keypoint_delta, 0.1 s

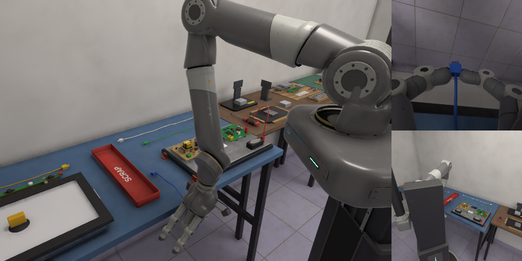R 16 715 676, -16 99 7, -65 -5 -76, 11, tips 0 -20 158, 30 127 155, 0 14 160, -30 126 155. Base. Camera 1447, 1 46 89, 100 -3 0

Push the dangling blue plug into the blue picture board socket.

R498446492504499499516502517t500520488i500499501m500469478r500500500 B500500500
